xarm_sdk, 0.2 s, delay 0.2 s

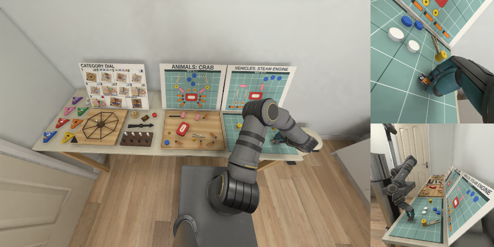R 360 -369 22, 0 0 -100, 94 -33 0, 9, tips 12 27 104, 17 48 105, 3 49 106. Base. Camera 11 161 700, 56 2 -83, 4 -100 0
arm.set_servo_cartesian([359.8, -369.1, 21.7, -179.8, 0.1, 70.5])
arm.set_gripper_position(95)
arm.move_thumb(12.2, 26.9, 104.5)
arm.move_index(16.7, 48.5, 105.3)
arm.move_middle(3.3, 48.5, 105.9)
base.move(0.0, 0.0, 0.0)

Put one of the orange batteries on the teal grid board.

arm.set_servo_cartesian([359.8, -369.0, 19.1, -179.9, 0.2, 70.6])
arm.set_gripper_position(0)
arm.move_thumb(13.7, 41.8, 99.7)
arm.move_index(17.0, 39.1, 101.9)
arm.move_middle(3.4, 43.6, 102.9)
